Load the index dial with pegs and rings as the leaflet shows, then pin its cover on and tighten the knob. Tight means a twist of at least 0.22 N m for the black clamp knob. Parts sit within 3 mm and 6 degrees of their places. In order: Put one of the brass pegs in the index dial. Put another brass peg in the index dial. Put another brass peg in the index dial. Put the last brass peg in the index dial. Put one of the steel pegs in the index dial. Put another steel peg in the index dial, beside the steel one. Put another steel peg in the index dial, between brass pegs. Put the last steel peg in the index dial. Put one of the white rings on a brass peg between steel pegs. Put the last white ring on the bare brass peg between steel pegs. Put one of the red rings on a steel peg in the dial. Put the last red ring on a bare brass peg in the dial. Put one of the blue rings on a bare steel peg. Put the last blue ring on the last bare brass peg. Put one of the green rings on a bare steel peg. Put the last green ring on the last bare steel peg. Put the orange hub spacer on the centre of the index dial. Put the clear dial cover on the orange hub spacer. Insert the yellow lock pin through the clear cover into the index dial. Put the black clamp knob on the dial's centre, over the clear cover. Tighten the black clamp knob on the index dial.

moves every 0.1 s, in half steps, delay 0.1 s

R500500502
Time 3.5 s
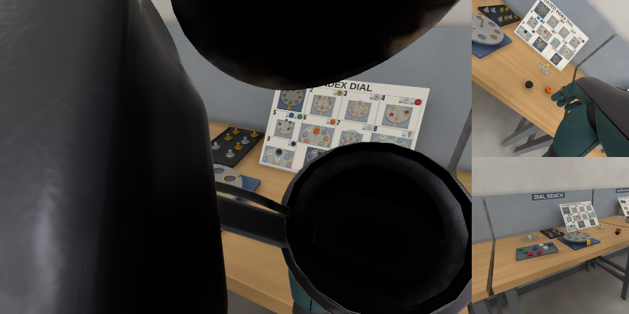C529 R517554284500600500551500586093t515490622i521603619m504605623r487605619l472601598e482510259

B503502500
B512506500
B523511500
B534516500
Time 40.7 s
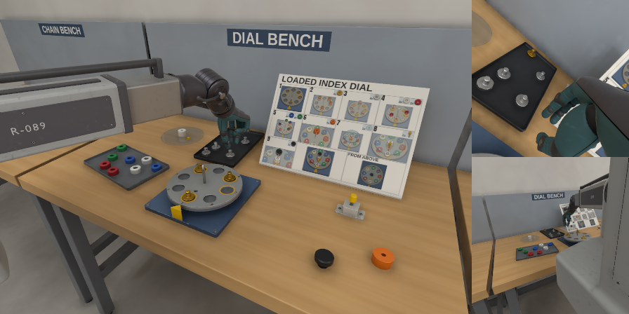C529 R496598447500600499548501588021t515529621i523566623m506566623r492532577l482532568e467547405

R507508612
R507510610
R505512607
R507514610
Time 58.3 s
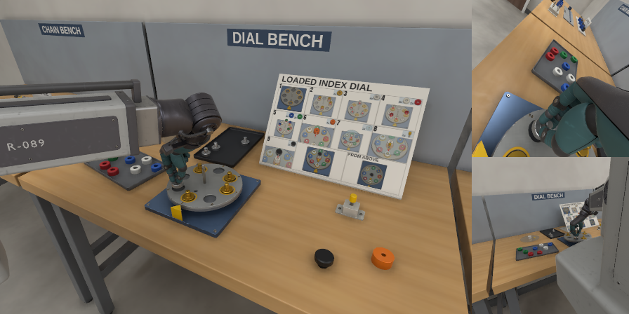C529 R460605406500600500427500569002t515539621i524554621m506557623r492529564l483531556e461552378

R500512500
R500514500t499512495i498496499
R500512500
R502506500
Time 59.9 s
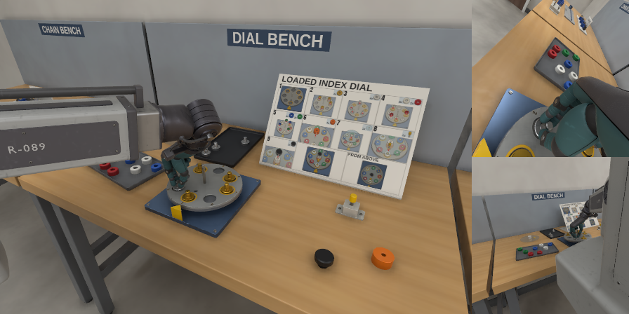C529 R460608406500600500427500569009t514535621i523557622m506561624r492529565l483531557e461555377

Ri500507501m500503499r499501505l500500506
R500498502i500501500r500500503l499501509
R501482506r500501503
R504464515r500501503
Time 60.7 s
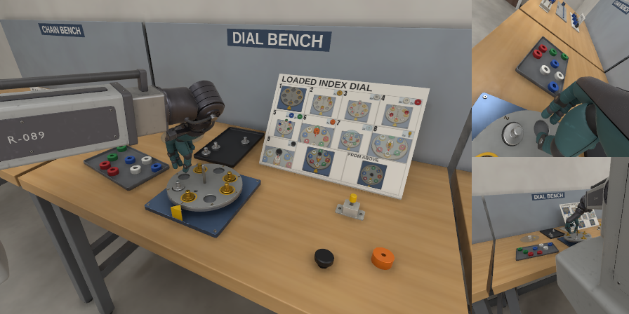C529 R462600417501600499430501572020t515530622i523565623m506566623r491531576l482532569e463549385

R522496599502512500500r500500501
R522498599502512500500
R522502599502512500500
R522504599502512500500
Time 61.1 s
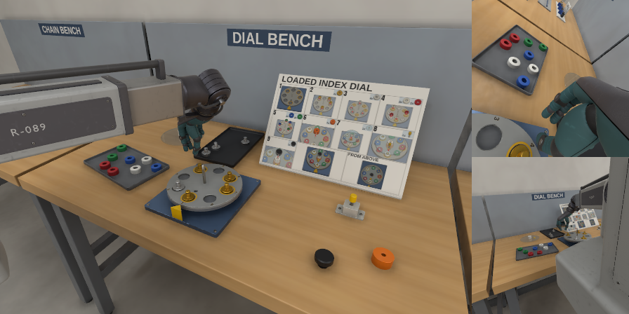C529 R467599439500600499437501578021t515529622i523566623m506566623r491531578l481532570e468548402

R522508599500512500500
R522514599500512500500
R521522591502512498500
R519528579502510498500
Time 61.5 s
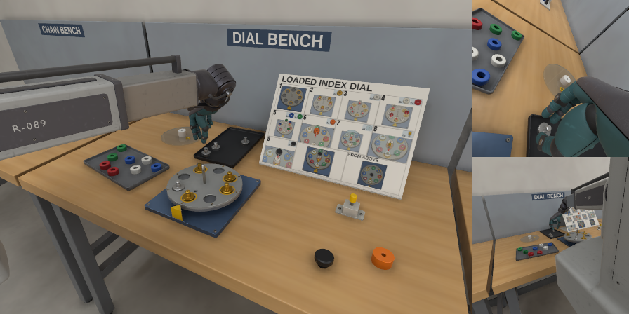C529 R471601460500600498444501583022t515529622i523566623m506566623r491531578l481532570e472549420

R510536548502506500500
R506538519502504500500
R502526504
hold
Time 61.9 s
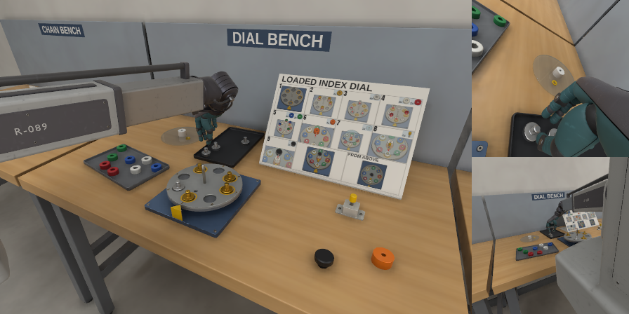C529 R473608469500600499447501585022t515529622i523566623m506566623r491531578l481532570e474555429

hold
hold
hold
R502508500
R502518498
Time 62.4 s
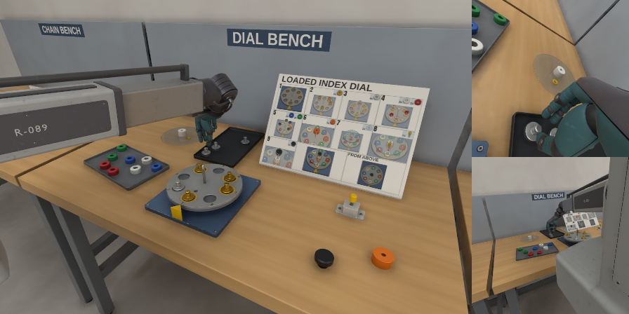C529 R473608469500600500447500585022t515529622i523566623m506566623r491531578l481532570e474556429

R502526498
R500530500
R500528500
R502520500
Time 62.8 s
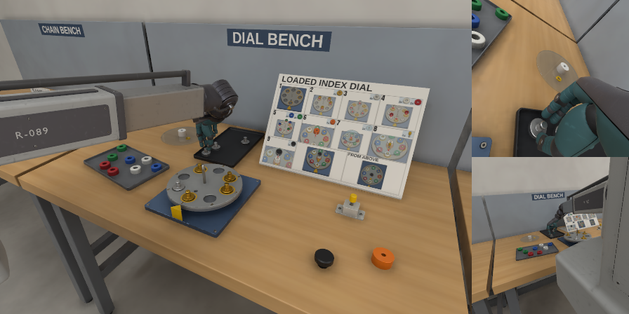C529 R473613468500600500447500585022t515529622i523566623m506566623r491531578l481532570e474561429

R502510500
R500504500
Rt500503500i500498500m500499500
Rt500506499i500495499m500496500
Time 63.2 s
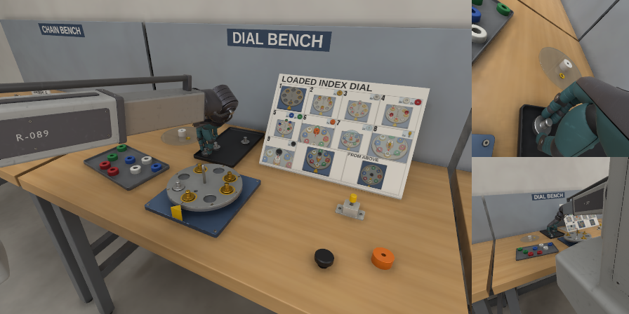C529 R473616468500600500447500585022t515529622i523566623m506566623r491531578l481532570e474563429

Ri500494499
Rt500505500m500496500
Rm500496500
Rt500503500m500496500
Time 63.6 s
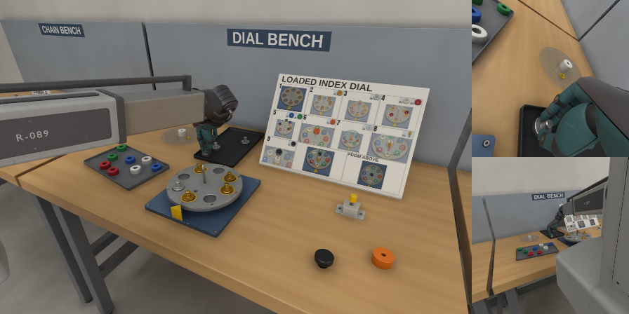C529 R473616468500600500447500585011t515535622i524560622m506563623r491531578l481532570e474563429

Rt500504500m500495500
Rt500504500m500497500
Rt500499500m500501500
hold
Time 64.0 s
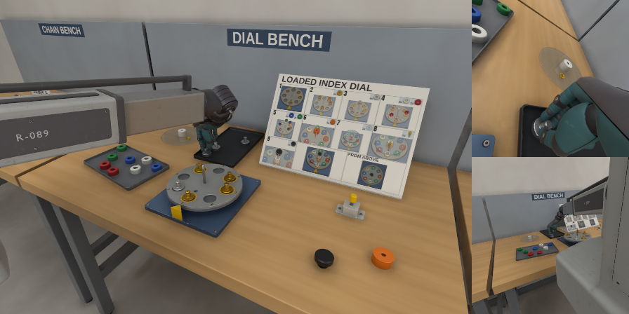C529 R473616468500600500447500585006t515538622i523560622m506559623r491531578l481532570e474563429

Rt501506497i500502500m500496498r500500499l501500500
Rt501512496i499499500m500493498r500499496l502499497
Rt501510497i500499500l502499496
R502494500t500508497i499496499r500499496
R502484500i499493498r500499496l502499496
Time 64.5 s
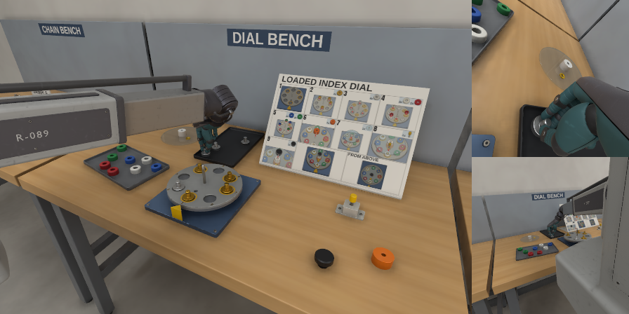C529 R473616468500600500447500585004t516540621i523562623m506557623r491531576l482532569e474563429

R500474500t500507497i499492498r500499496l502500496
R500468500r500499496l501500496
R502466502t500508497r500499496l501499496
R502470502t501510496i498492498r500499496l500499496
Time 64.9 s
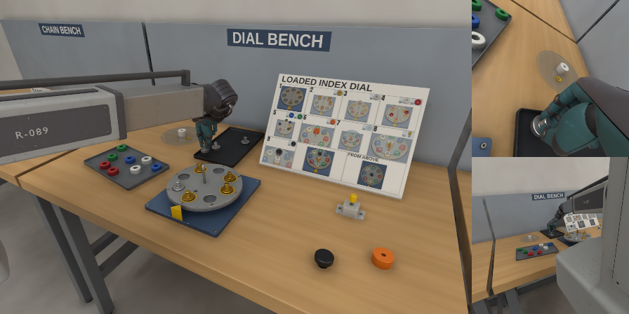C529 R473611468500600500447500585002t515541621i524562623m506555622r492530572l483531563e474559429

R500482500t501511496m500496499r500499496
Rt501512495i498491497m500496498r500499496
Rt501511496i498491498r500500496l501501499
Ri498489497m500499499l501501499
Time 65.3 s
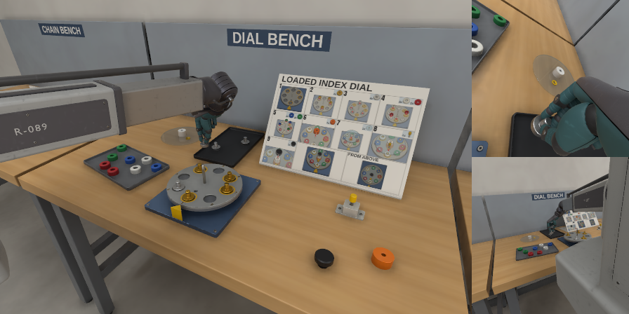C529 R473607468500600500447500585000t515542621i524562623m506553621r492528567l483530558e474555429

R500496498
R499482488i498488497m500500501r500500497
R495466471
R487464442
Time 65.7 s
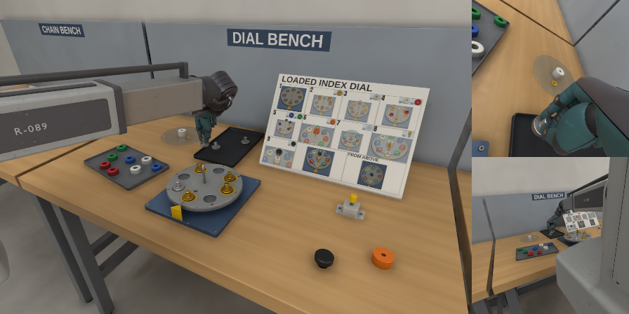C529 R473607468500600500447500585000t515543621i524562623m506552621r492529566l483531557e474554428

R480470413t502511495i498490497m500501500
R478476399
R478482395
R476490394t503510496i498488497
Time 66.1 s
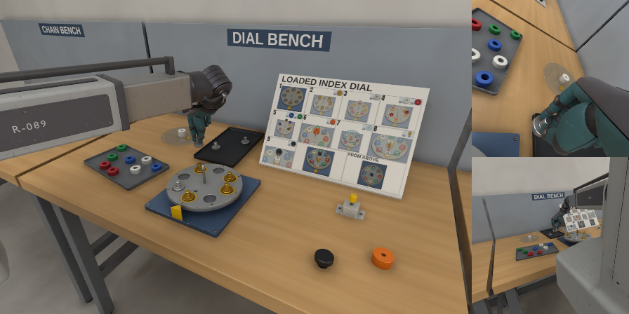C529 R469599450500600500448500585000t514543621i524562623m506553621r492528565l483531557e469548412

R476496394
R478504399
R481516407
R487530440
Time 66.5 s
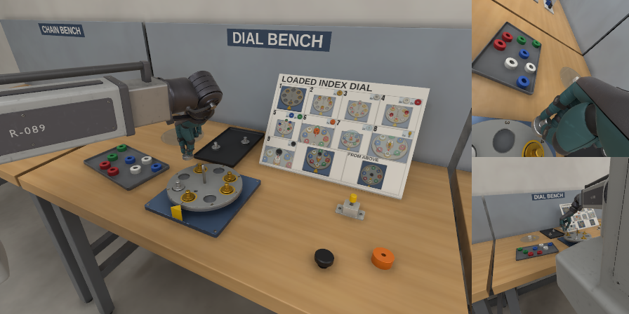C529 R464598428500600500448500585000t514543621i524561623m506553621r492528565l483531557e462547391

R495538475
R501528494
Rt504511496m500499500
hold
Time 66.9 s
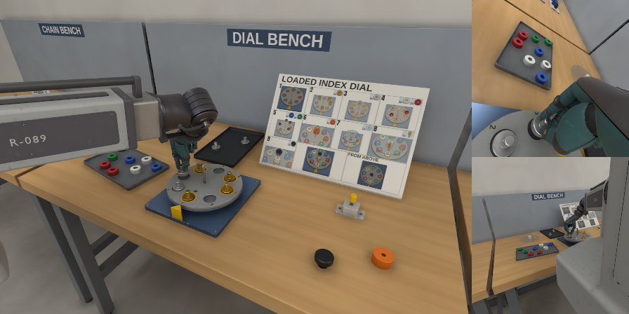C529 R462604419500600500447500585000t514543621i525561623m506553621r492528565l483531557e460552384

hold
R502502502
R502506500
R502510500t505512495m500501500
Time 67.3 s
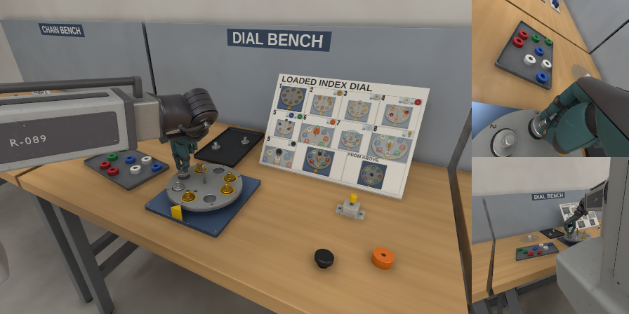C529 R462604419500600500447500585000t514542621i525561623m506552621r492528565l483531557e460552384

R500512500
R500514502
R500512502
R502508500t505511496i497489497m500495498
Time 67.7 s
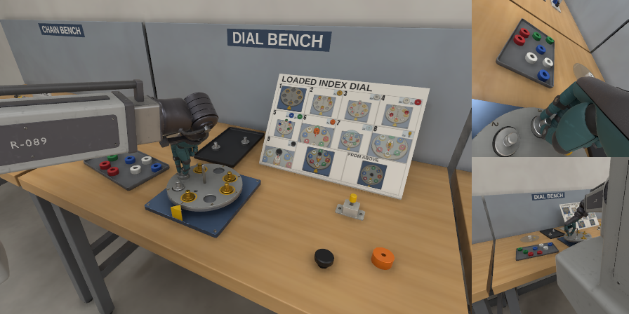C529 R462607419500600500447500585000t515543621i525561623m506553621r492528565l483531557e460554384

hold
Rt502511496i497491498
hold
Rt500509496i499493498m500499499
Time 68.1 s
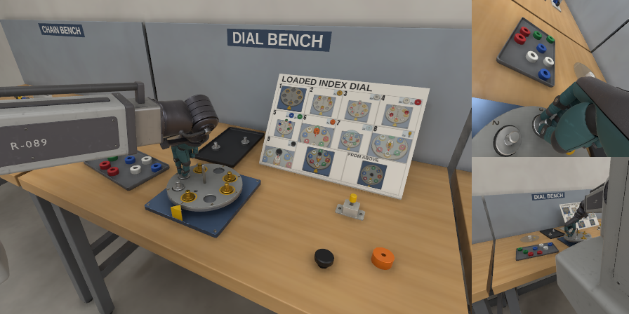C529 R462608419500600500447500585000t518542622i524560622m506551621r492528565l483531557e460555384

Rt500503499i500497500m500499500r500500499l500500501
Rt500499500i501500500m500501500r500500501l500500501
R500500500i500501500m500501500r499500500l501500500
Rt500499500i499501500m500502500r500500499l501500500
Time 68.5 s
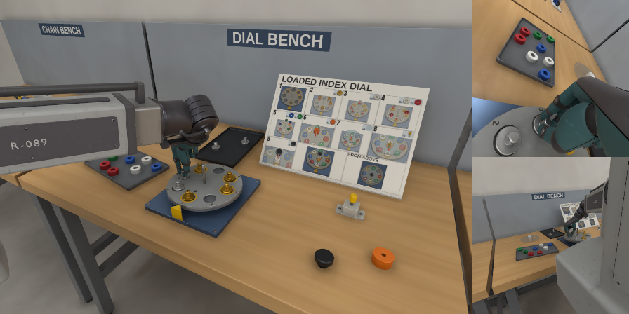C529 R462608419500600500447500585000t518541622i524561623m506551621r492528565l483531557e460555384

Ri499501500m500502500r500500499
Rt500497499i499502500m500504500
Rt499492500i499506500m500511502r500500503l500500502
Rt498492500i499507500m501514502r499501506l499500508
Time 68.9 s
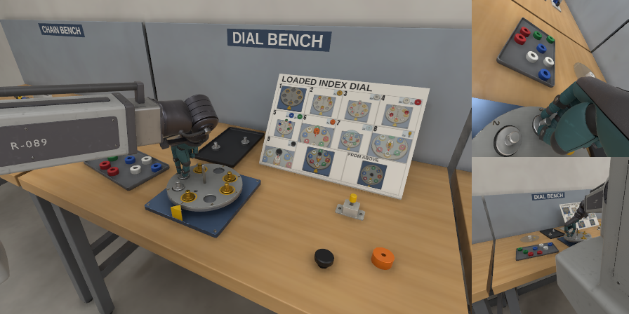C529 R462608419500600500447500585004t518539622i524564623m506553620r492528565l484531556e460555384

Rt498494500i500505500m501513502l499500507
R502500502i501500500m501506501l499501509
R502496504i501497500m500500501r500501503
R503478508500502500500i500496500m500497500r500501503l500501505
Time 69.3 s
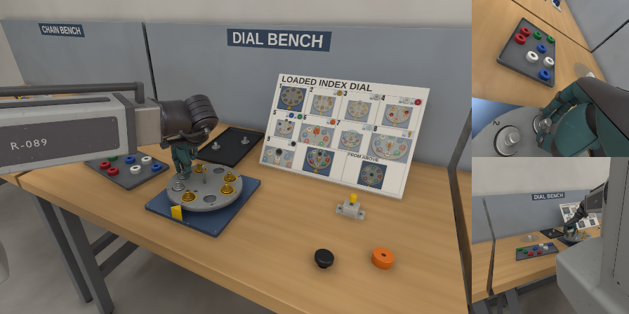C529 R462608419500600500447500585022t516531622i524570623m507568623r492529572l482530564e460555384

R508462519500508500500i500496500r500501503l501501504
R516468550500520500500r500501503
R526480584500530500500t499498500i499500500m500501500r500501503
R530492598500536500500i500501500l500501502
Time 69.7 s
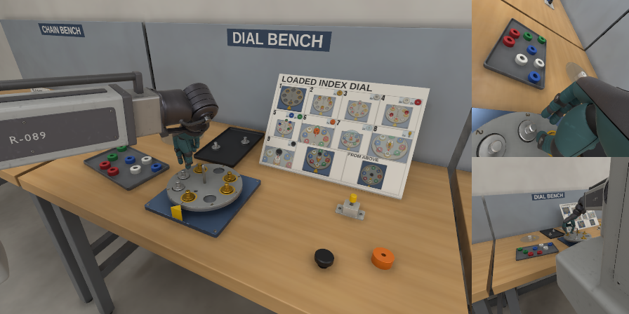C529 R464602425500600499454501589019t516531622i524565623m507565623r492531576l482531569e460550388

R532498603502540500500
R532502603502540498500
R532506603502540498500
R532510603502540498500
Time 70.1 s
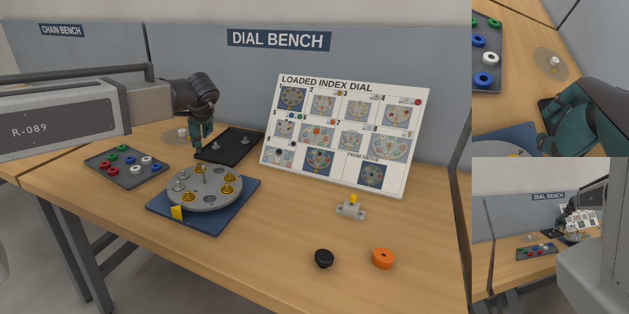C529 R470601446500600499480501598022t515529622i524566623m507566623r492532578l482532571e461549404

R532512603502540498500
R532516603502538498500
R529520594502536498500
R522528569502526498500
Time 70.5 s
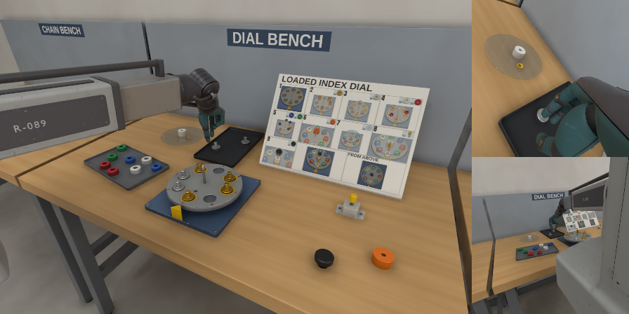C529 R477603468500600499509501600022t515529622i524566623m507566623r492532578l482532571e462551422

R513530540502516500500
R506520517
R502508504500502498500
hold
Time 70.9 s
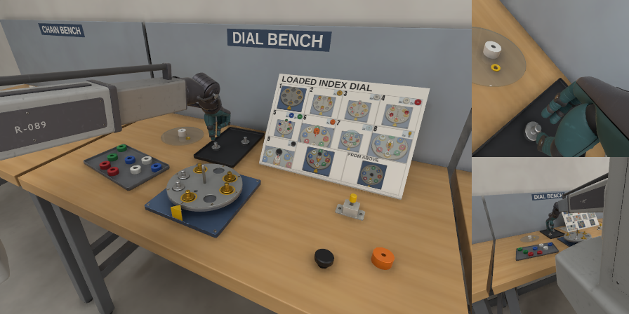C529 R480608479499600500523501597022t515529622i524566623m507566623r492532578l482532571e462556432

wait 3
R502500500
hold
hold
R502508498
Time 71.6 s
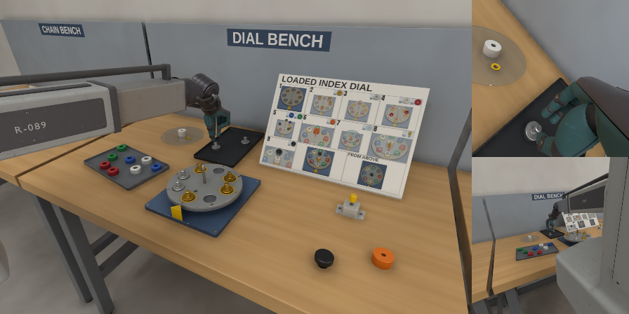C529 R480608478500600500523500597022t515529622i524566623m507566623r492532578l482532571e462556432

R502518498
R502526500
R502530500
R500528500
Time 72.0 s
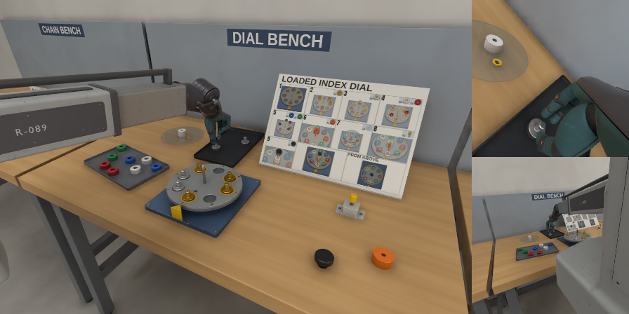C529 R481613478500600500523500597022t515529622i524566623m507566623r492532578l482532571e462559432

R500520500
R500510500
R502504500
Rt500501500i500497500m500498500
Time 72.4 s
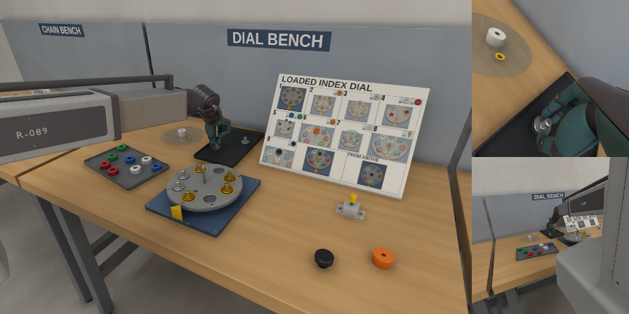C529 R480616478500600500523500597022t515529622i524566623m507566623r492532578l482532571e462563432

Rt500505500i500494499m500495500
Rm500495500
Rt500504500i500495499m500495500
Rt500504500i500498500m500495500
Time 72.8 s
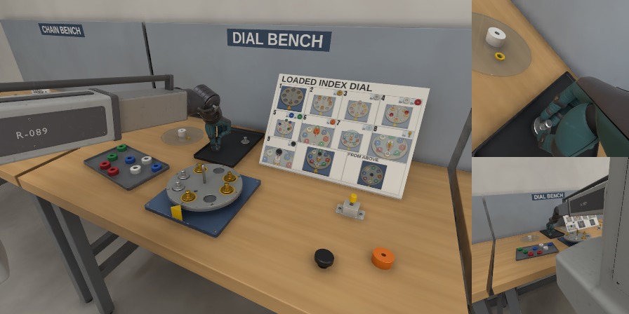C529 R481616478500600500523500597013t515533622i524561622m507562623r492532578l482532571e462563432

Rm500495500
Rt500504500m500495500
Rt500504500i500497499m500499500
Rt500499500i500495499
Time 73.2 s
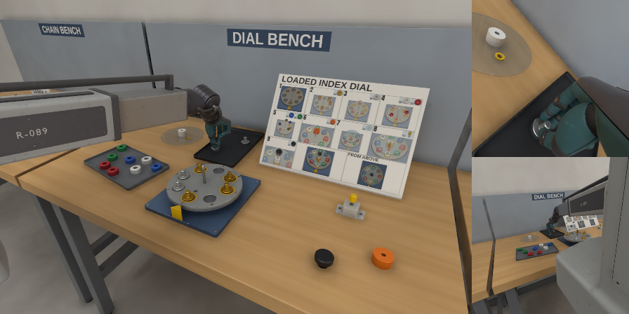C529 R481616478500600500523500597007t515536622i524559622m507557623r492532578l482532571e462563432

Rt500501499i499500500m500498499
Rt501507498i499498500m499495498r500499498l501500499
Rt502513495i499497499m499493497r500499496l501499496
R500498500t501512496i499495499m500495498l502499496
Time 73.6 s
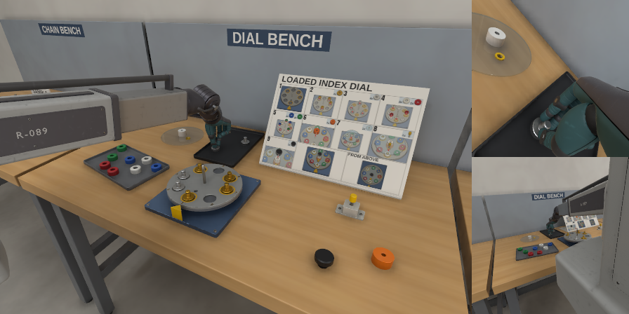C529 R481616478500600500523500597004t515537622i524559622m506555622r492531578l482532570e462563432

R500492500i499493498m500497499r500499496l502499496
R502486500i498491498m500499500r500499496l502500496
R502476500i498490497r500499496l501499496
R500468500r500499496l501499496
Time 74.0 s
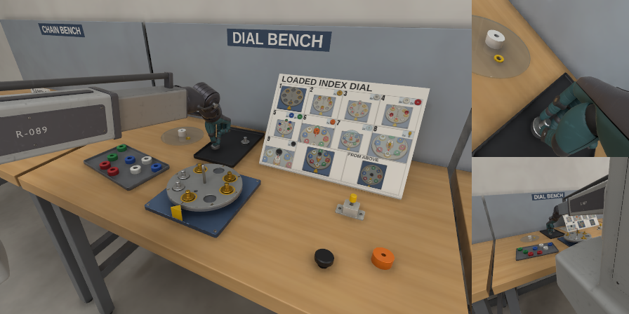C529 R481614478500600500523500597000t515540621i525559622m506552621r492530573l484531564e462561432

R500466500t502510496i498490497m500499500r500499496l501499496
R502470500t502511496i497489497m500498500r500499496
R502482500t503512495m500498499r500499496
Rt503513495m500498499r500499496l500501499
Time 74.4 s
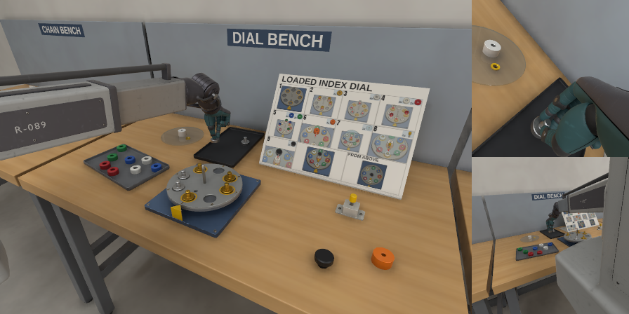C529 R481608478500600500523500597000t514540621i524559622m506551622r492529569l484530559e462556431

Ri498489497r500500496l500501499
Rl500501499
R500498498
R502488484500502500500r500500497l500500499
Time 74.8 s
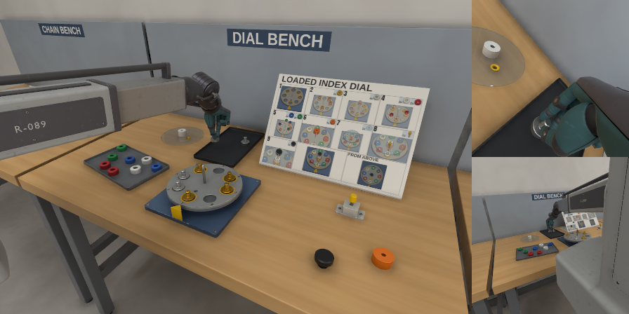C529 R481607478500600499523500597000t514540621i525558622m506551621r492528566l484531558e462555431

R504480464500506500500
R508478434500510500500
R511482411500512500500
R512486399500514500500
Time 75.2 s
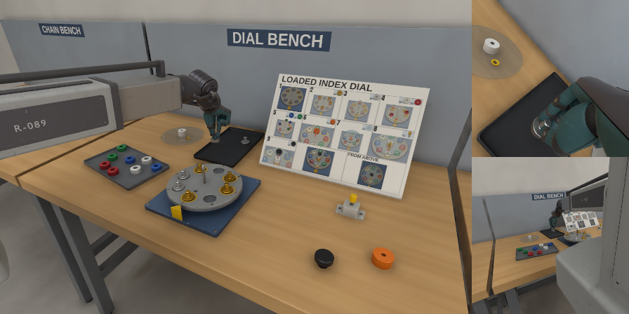C529 R482603468500600500528500596000t514540621i525558622m506551621r492528564l483531556e461552424

R512488397500516502500i497489496m500499500
R512492397498516502500
R513494395498514500500
R512496397498514500500
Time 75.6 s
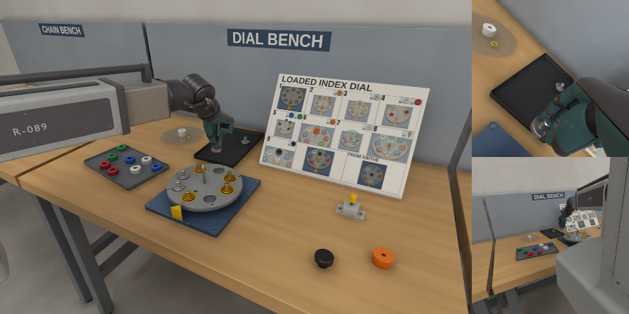C529 R484601445500600500539500592000t514540621i525559622m506551622r492528564l483531556e459550404

R511502405498514500500t504512495i497488496m500495497
R508514432498510500500
R507524463498506500500
R504518484m500498499
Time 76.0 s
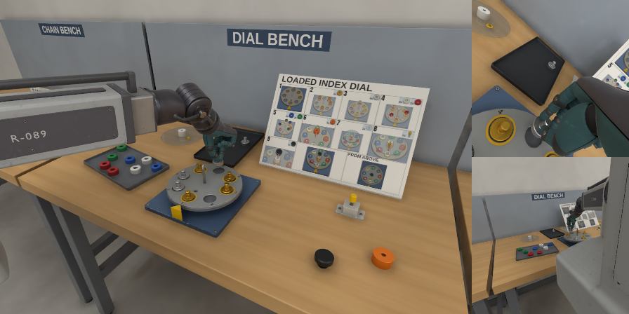C529 R486603428500600500546500589000t515541621i525559622m506549621r492528564l483531556e456550387

hold
hold
hold
R500504502
R500508502
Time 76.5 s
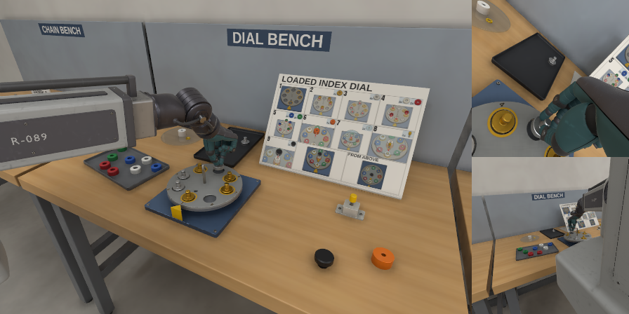C529 R486604426500600499547500588000t516541621i525559622m506549621r492528564l483531556e456552386

R500512502
R500514500
R500514500
R502512500
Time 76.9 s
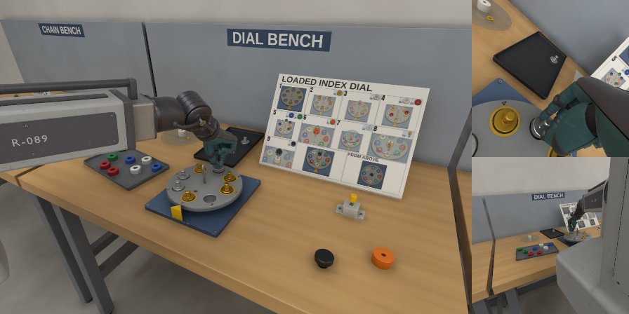C529 R486606426500600499547500588000t516541621i525559622m506549621r492528564l483531556e456554386

hold
hold
R500502502
Ri496487496m500499500
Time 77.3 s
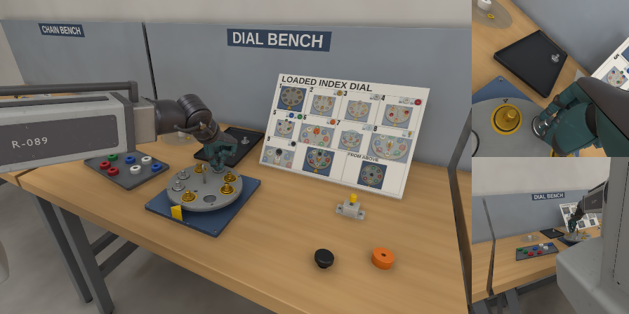C529 R486608426500600500547500588000t516541621i525559622m506549620r492528564l483531556e456555386

Rt502509496i497490497m499500500
Rt501503499i499497499m500500499
R502500502t501500500i501500500m500501500r500500501
Rt500499500i501501500r499500500
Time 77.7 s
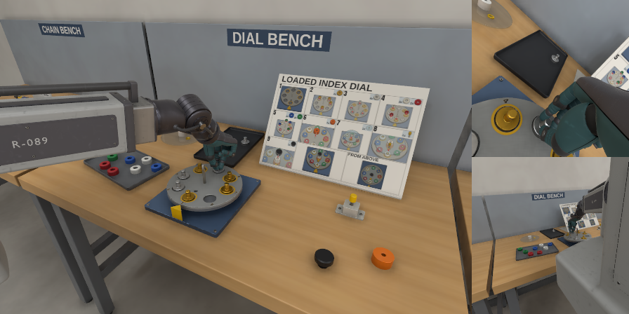C529 R486608426500600500547500588000t515540621i525559622m505548620r492528564l483531556e456555386

Rm500502501r500500499
Rt500499500i500501500r500500499
Rt500497500i500503500m501505501
Rt500492500i500508500m501511501r500500503l500500503
